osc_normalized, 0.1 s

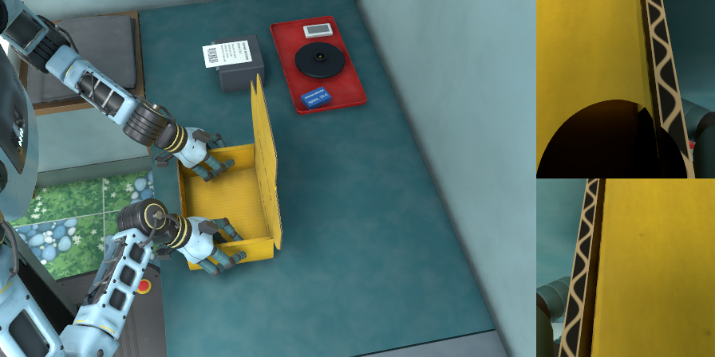R 396 -123 41, 65 -7 -75, 10 100 -1, 21, tips 18 -14 128, 19 24 130, -19 16 129, -19 -14 130. L 425 101 35, 64 -4 -77, 10 99 4, 3, tips 19 10 128, 19 -10 127, -19 -9 128, -19 11 130. Base. Camera 346 -615 1022, 14 54 -83, 97 -26 -1

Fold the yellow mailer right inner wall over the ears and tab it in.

[0.000, 0.000, 0.000, 0.000, 0.000, 0.000, 1.00, 0.000, 0.000, 0.000, 0.000, -0.007, -0.007, 0.000, -0.007, -0.007, 0.000, 0.008, -0.007, 0.000, 0.000, 0.000, 0.000, 0.000, 0.000, 1.00, 0.000, 0.000, 0.000, 0.000, 0.000, 0.000, 0.000, 0.000, 0.000, 0.000, 0.000, 0.000, 0.000, 0.000, 0.000]
